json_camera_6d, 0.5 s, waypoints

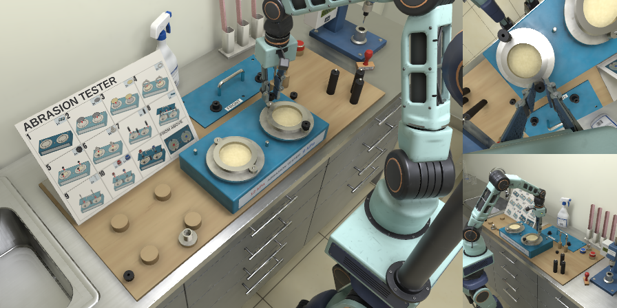R 115 -175 1256, -1 65 76, -91 31 -28, 23. Base. Camera 1002, 1 -65 -76
{"arm": {"position": [0.115, -0.175, 1.256], "rotation": [0.417, 0.693, -0.588, -0.909, 0.311, -0.279], "gripper": 0.023}, "base": [0.000, 0.000, 0.000]}

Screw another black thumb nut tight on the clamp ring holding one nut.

{"arm": {"position": [0.115, -0.167, 1.266], "rotation": [0.417, 0.693, -0.588, -0.909, 0.311, -0.278], "gripper": 0.000}, "base": [0.000, 0.000, 0.000]}
